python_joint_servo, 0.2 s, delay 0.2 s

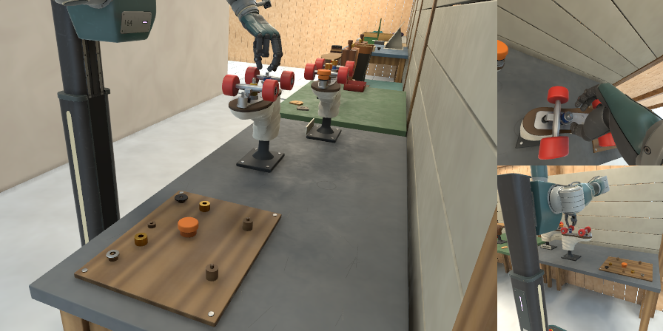R joints 105 5 -104 107 68 -98 126, 477 98 1044, 5 -3 -100, 91 -42 6, 32, tips 15 24 124, 23 70 126, 6 70 126, -10 40 66, -22 39 59. Torso joints 733. Base. Camera 814 -921 1199, -32 86 -40, 93 36 5
arm.servo_j([1.835, 0.087, -1.811, 1.866, 1.193, -1.707, 2.191])
arm.gripper.move(0.032)
arm.move_thumb(0.015, 0.024, 0.124)
arm.move_index(0.023, 0.070, 0.126)
arm.move_middle(0.006, 0.070, 0.126)
arm.move_ring(-0.010, 0.040, 0.066)
arm.move_little(-0.022, 0.039, 0.059)
torso.move(0.733)
base.move(0.000, 0.000, 0.000)

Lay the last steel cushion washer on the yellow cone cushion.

arm.servo_j([1.906, 0.419, -1.815, 2.152, 1.152, -1.617, 2.026])
arm.gripper.move(0.031)
arm.move_thumb(0.015, 0.023, 0.124)
arm.move_middle(0.006, 0.070, 0.125)
arm.move_ring(-0.010, 0.041, 0.065)
arm.move_little(-0.021, 0.039, 0.059)
torso.move(0.734)
